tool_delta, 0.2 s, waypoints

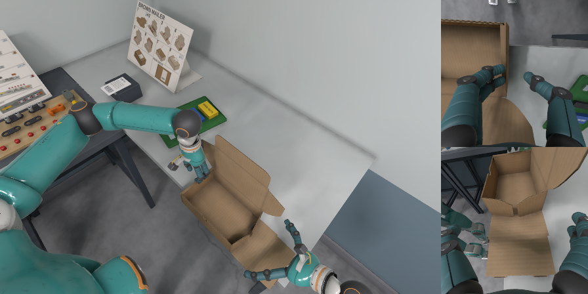R 146 691 174, -63 52 58, 71 7 70, 126, tips 0 -94 132, 12 94 134, -12 94 134. L -73 666 399, 1 100 0, -71 1 71, 31, tips 0 24 145, 12 -23 147, -12 -23 147. Base. Camera 759, 2 80 61, 100 -2 0

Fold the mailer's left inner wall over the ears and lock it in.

R500500500500500500499t500500501i500499500m500500500 L500501511t500500501i500500500m500500500 B500500500
